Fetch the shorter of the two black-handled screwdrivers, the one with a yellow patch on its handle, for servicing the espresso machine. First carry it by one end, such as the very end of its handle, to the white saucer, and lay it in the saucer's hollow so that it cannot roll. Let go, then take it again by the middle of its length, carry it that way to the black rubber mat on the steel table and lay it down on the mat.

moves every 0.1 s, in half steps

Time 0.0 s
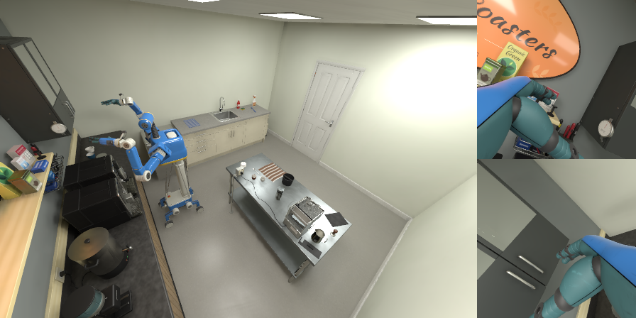C539 R169668661441503420420513559096t515488623i521606624m504606625e209729734 L247677515416514552554533578096t515512623i521394624m504394625e308762502

R503498503 L503498503
R503494503 L503494503
R503486503e498488499 L503484503e500488500
R502472501e500474500 L502472501e500476500
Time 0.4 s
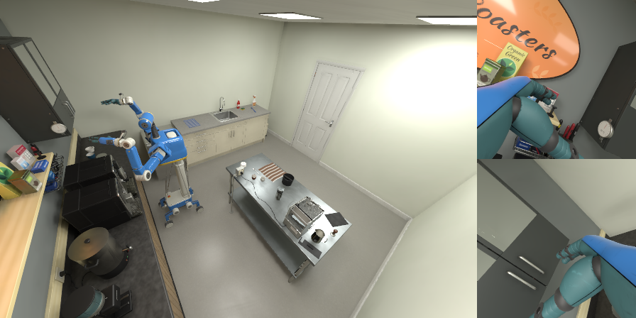C539 R169667661441503420420513559096t515488623i521606624m504606625e208728734 L247675515416514552554532578096t515512623i521394624m504394625e308761502

R502460501e502460501 L502460501e500464500
R505448504e493456494 L503450503e498454499
R503442503e484452485 L505442504e498446499
R503446503e487456488 L504448501e500450500
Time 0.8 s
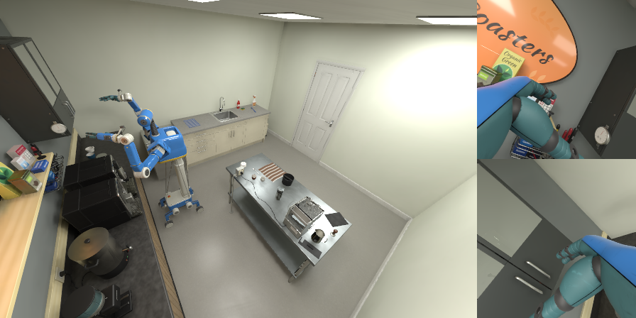C539 R169657661441503420420513559096t515488623i521606624m504606625e207720733 L247665515416514552554532578096t515512623i521394624m504394625e308751502

R502456501e493460494 L502454501e500458500
R502462501e500462500 L501460502e500464500
R502460501e501462502 L501460502e498464499
R503460503e503460503 L503460503e498464499
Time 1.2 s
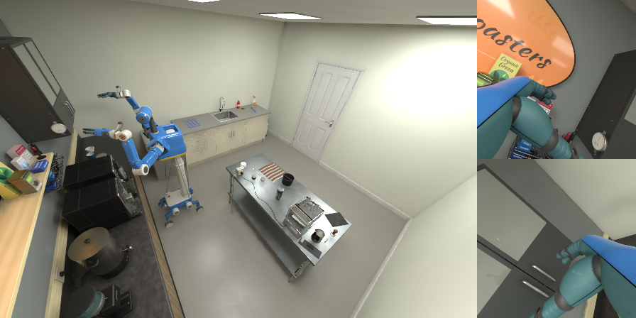C539 R169649660441503420420513559096t515488623i521606624m504606625e206712732 L247658515416514552554532578096t515512623i521394624m504394625e308743502

R503456503e500460500 L503456503e500460500
R503458503e496460499 L503456503e500460500
R504456501e500458500 L503456503e500460500
R502456501e498458499 L502456501e498460499
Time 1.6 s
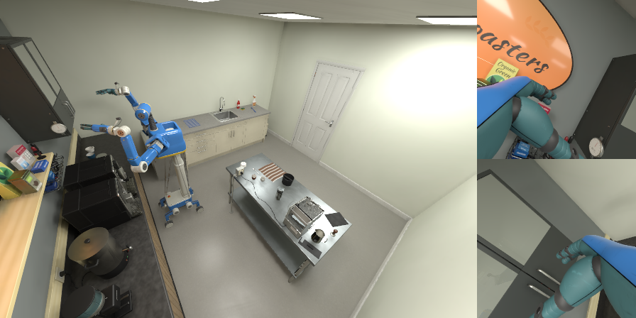C539 R169641660441503420420513559096t515488623i521606624m504606625e206704732 L247649515416514552554532578096t515512623i521394624m504394625e308735502

R503454503e502458501 L502456501e498460499
R501458502e498460499 L503456503e500460500
R503456503e501458502 L503458503e500460500
R504454501e500454500 L503452503e500456500
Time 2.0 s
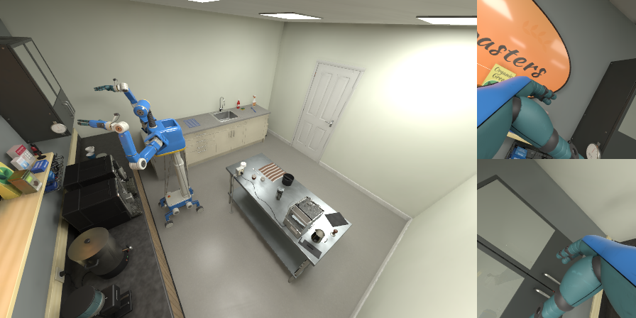C539 R169632661441503420420513559096t515488623i521606624m504606625e206695732 L247641515416514552554532578096t515512623i521394624m504394625e308726502

R503452503e503454503 L503454503e498456499
R503462503e513458512 L503460503e500464500
R503474503e518468516 L504474501e500476500
Re512484510 L504486501
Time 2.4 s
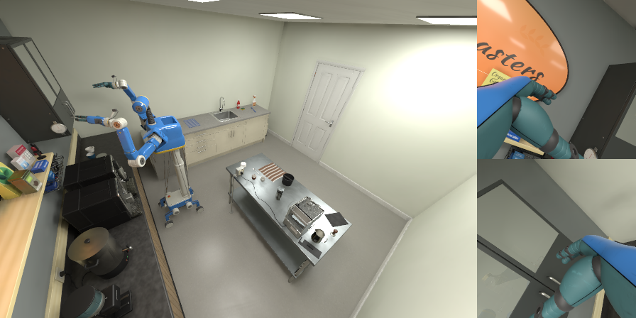C539 R169626661441503420420513559096t515488623i521606624m504606625e208687734 L247634515416514552554532578096t515512623i521394624m504394625e308719502

R503494503
hold
hold
hold
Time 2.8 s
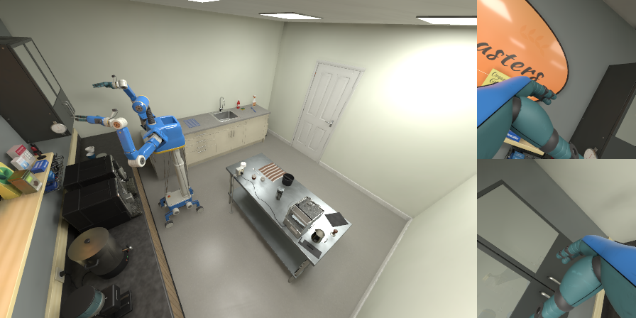C539 R169626660441503420420513559096t515488623i521606624m504606625e209686734 L247634515416514552554532578096t515512623i521394624m504394625e308719502

hold
B504501501
B515505504
B530511508
